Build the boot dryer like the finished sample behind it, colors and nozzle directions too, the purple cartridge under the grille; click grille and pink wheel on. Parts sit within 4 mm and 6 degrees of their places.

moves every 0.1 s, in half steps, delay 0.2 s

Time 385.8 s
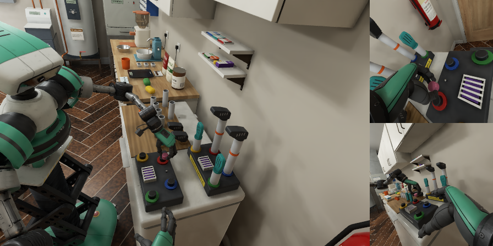C537 R490670334467545583573456553096t515488623i521606624m504606625r487607622l472604602e412658305 L497680417499600501407499537022t515473624i524436625m506435625r490457556l478459551e432645500

L501524496t501487497i499506498
L500510502t501491498i499504499m500505499
Lt501492498
Lt500493499i499503499m500504499
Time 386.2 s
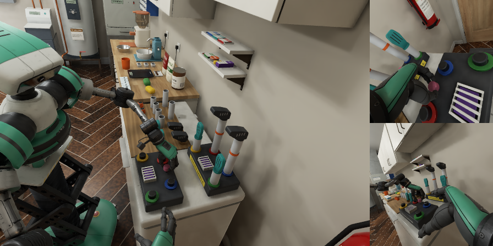C537 R490670334467545583573456553096t515488623i521606624m504606625r487607622l472604602e412658305 L499689411499600500407499537023t515473624i524436625m506434625r490457556l478459551e434649494

Lt500494499r500500501l500500501
Lt500495499i500502499m500503499r500501502l501500502
Lt500496499m500502499r500501503l501501503
L500500500r500501503
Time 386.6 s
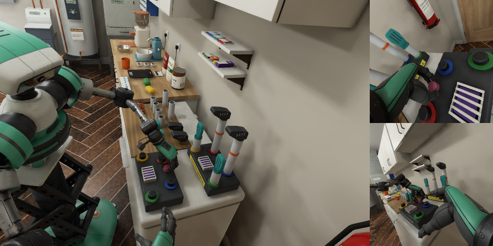C537 R490670334467545583573456553096t515488623i521606624m504606625r487607622l472604602e412658305 L499689411499600500407499537024t515474625i523435625m506434626r490457556l478458551e433649494

L500504500t500494499m500503499l500501502
L500508500t501490498i499504499m500505498r499500500l500500501
L500510500t501486497i499506499m500506498r500499498l500499499
L500508500t501487497l500499498
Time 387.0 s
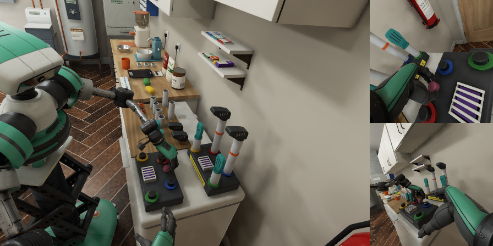C537 R490670334467545583573456553096t515488623i521606624m504606625r487607622l472604602e412658305 L499690411499600500407499537024t515474624i524435625m506434626r490458560l479460554e433650494

L500508500t500488497r500499497
L500508500t500491498i499505499l500499498
L500510500t500493498i499504499m500505498
L500510500t500495499i499503499m500504499r500500501l501500500
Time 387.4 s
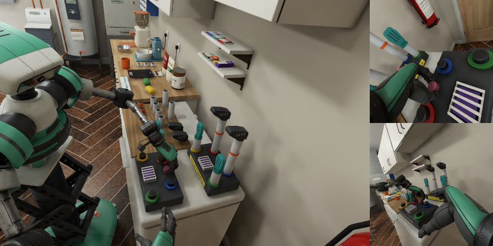C537 R490670334467545583573456553096t515488623i521606624m504606625r487607622l472604602e412658305 L499692411499600500407500537023t515473624i524435626m506434626r490457558l478459552e433650494

L500510500t500496499i500502499m500503499r500501502l501501502
L498508500r500501503
L498504500t500495499l500501502
Lt501491498i499504499m500504498
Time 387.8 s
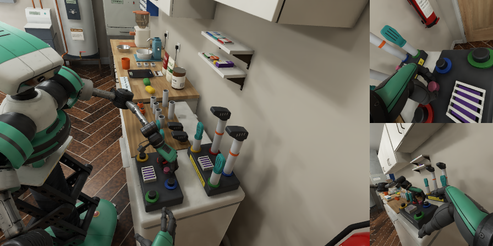C537 R490670334467545583573456553096t515488623i521606624m504606625r487607622l472604602e412658305 L499694411499600500407499537024t515474624i523435625m506434626r490458558l478459552e433651494

Lt501487497i499506499m500507498r500500499l500500499
Lt501485496i499507498r500499498
Lt502480494i499510497m500510496
L500504500t504467487i498516494m499516493
Lt505461483i497519493m499520491r500500499
L498506500t505461482l500499499
L498510500r500499498
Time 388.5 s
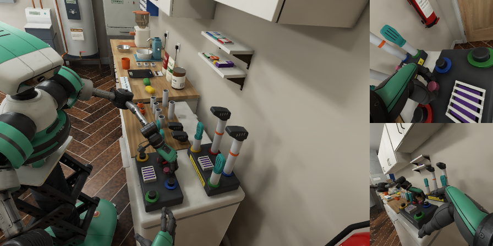C537 R490670334467545583573456553096t515488623i521606624m504606625r487607622l472604602e412658305 L499694411500600500407500537022t515472624i524436625m506435625r490457558l478459552e433651494

L500516500t504464484i497518494m499518492
L500520500t504467486i497516494m499517493
L500524500t503470488i497515495m499515494
L500526500502500502500t503472490i498513496m499514495l501500499
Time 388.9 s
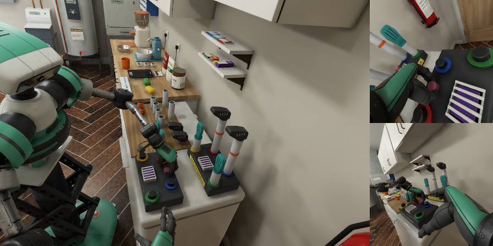C537 R490670334467545583573456553096t515488623i521606624m504606625r487607622l472604602e412658305 L499694411500600500407500537021t515472624i524437625m507435625r490457556l478458551e433652494

L500530502t503474491i498512496m499513495
L498532502
L498536502
L504502499500500500500t504473490
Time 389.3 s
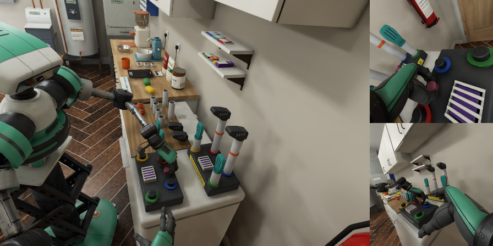C537 R490670334467545583573456553096t515488623i521606624m504606625r487607622l472604602e412658305 L499695411501600500407501537021t514472624i524437625m506436625r490457556l478458551e432652494

L502500502500500502500t505469488i498514495m500514494
Lm500515494
hold
L500502500
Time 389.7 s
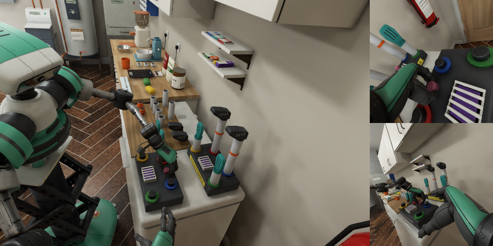C537 R490670334467545583573456553096t515488623i521606624m504606625r487607622l472604602e412658305 L499695411500600500407500537021t514472624i523437625m506436625r490457556l478458551e432652494

hold
hold
L500500500502498502500t504470489i499513496m500514494
L500498500
L500496498
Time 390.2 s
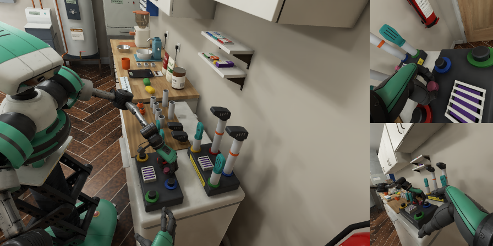C537 R490670334467545583573456553096t515488623i521606624m504606625r487607622l472604602e412658305 L499695411500600500407500537021t514472624i523437625m506436625r490457556l478458551e432652494

Lt504472490m499513494
Lt503473491i497512497m499513495
Lt503474491i497511497
Lt503475492m499512495
Lt503476492i499510496
L500496500t503477493i499510497m500511495
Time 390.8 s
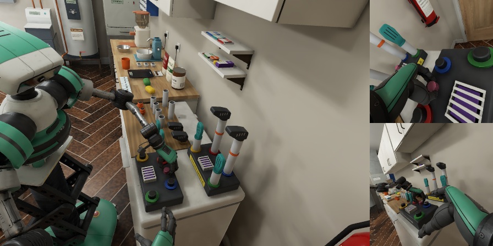C537 R490670334467545583573456553096t515488623i521606624m504606625r487607622l472604602e412658305 L499695411499600501407499536022t514473624i523437625m506435625r490457556l478458551e433652493

L500494500t503478493i499509497
hold
Lt503477493
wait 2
L498498500t501489497i499505499m499506498
L498500500t500500499i500499500m500500501
Lt500501500m500499500
Lt500501500i500498500m501498500
L498490500t500502500i500498500m500498499
L498476500t500503500i500497500m500497500
L498460516500502500500t501507500i500492500m500491499r500501502l500501501
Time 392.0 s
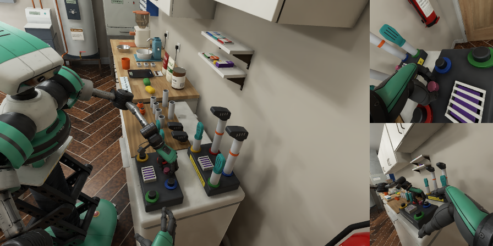C537 R490670334467545583573456553096t515488623i521606624m504606625r487607622l472604602e412658305 L499695411500600501407499536026t514475624i524435625m507433626r490457556l478458551e433652493

L494450545t501511500i500486500m500487499r500502506l500502505
L489448580500504500500t501514500i500483500m500485500r500502504l500502504
L485454609500506500500r500502506l501501506
L484464628500506500500r500501505e439466596
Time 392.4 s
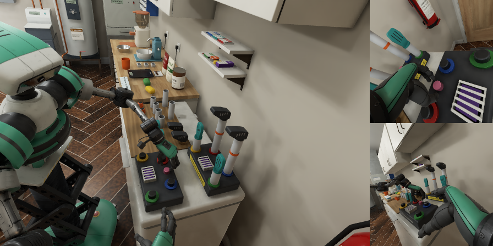C537 R490670333467545583573456553096t515488623i521606624m504606625r487607622l472604602e412658305 L499688415500600501407500537041t514482624i524426625m507424625r490458558l478459552e432649497

L483470634500506502500l501500504e430462593
L483474632500506502500l500500502e423462586
L481480632500506502500r500500501e420462574
L481484634500506500500
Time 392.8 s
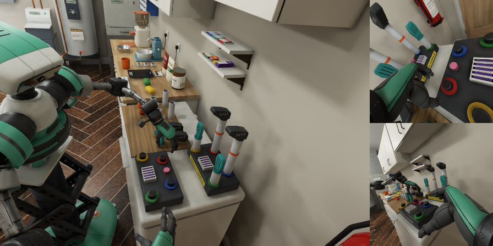C537 R490670334467545583573456553096t515488623i521606624m504606625r487607622l472604602e412658305 L496680439500600501409500541062t515492624i524414625m507415626r490460565l479461558e420643515

L483486634500506500500
L483490634500506502500
L483494634500506502500
L483500634500506502500
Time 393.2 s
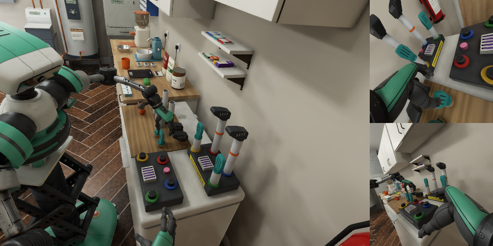C537 R490670334467545583573456553096t515488623i521606624m504606625r487607622l472604602e412658305 L492676466500600500411500545063t515492624i524414625m507415626r490460566l479461559e403635529

L483504634500506500500
L483514632500506500500
L484526626500506500500
L486536601
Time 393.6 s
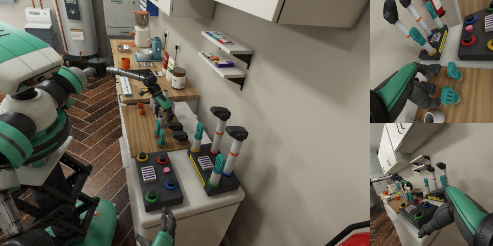C537 R490670334467545583573456553096t515488623i521606624m504606625r487607622l472604602e412658305 L488676494500600500413500549063t515492624i524414625m507415626r490460566l479461559e389627535

L491544566502504500500
L494538531
L497526510
L500510502
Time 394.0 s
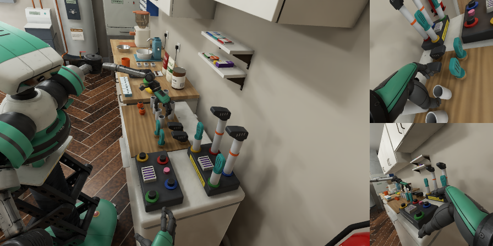C537 R490670334467545583573456553096t515488623i521606624m504606625r487607622l472604602e412658305 L485682515500600500414500551063t515492624i524414625m507415626r490460566l479461559e383624536

L500504500
L500502500
hold
R500500500
